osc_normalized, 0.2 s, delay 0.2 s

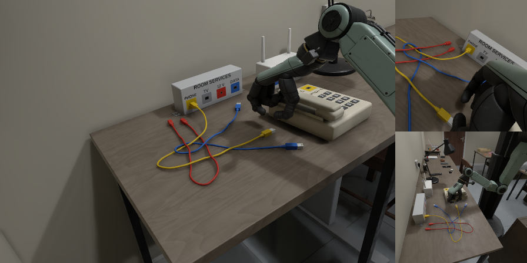R 211 -451 802, 17 8 -98, 47 -88 1, 11, tips 22 35 129, 23 78 131, 8 53 90, -14 49 80. Base. Camera 542 133 1172, -20 -84 -51, -95 29 -11

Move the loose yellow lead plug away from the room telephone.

[0.000, 0.000, 0.000, 0.000, 0.000, 0.000, 0.81, 0.000, 0.000, 0.000, 0.000, 0.000, 0.000, 0.000, 0.000, 0.000, 0.000, 0.000, 0.000, 0.000, 0.000, 0.000]
